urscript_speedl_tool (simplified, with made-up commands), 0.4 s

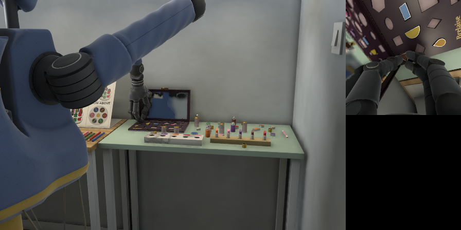R -171 422 1713, 4 98 20, -66 18 -73, 5, tips 0 -13 177, 15 15 178, -15 15 178. Base. Camera 459, 0 24 97, 100 1 0

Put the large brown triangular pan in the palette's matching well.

speedl(in_tool([0.000, 0.000, 0.000, 0.00, 0.00, 0.00]), a=5)
rq_move(227)
set_thumb([0.000, -0.025, 0.003])
set_index([0.000, 0.011, 0.002])
set_middle([0.000, 0.012, 0.002])
set_base([0.000, 0.000, 0.000])
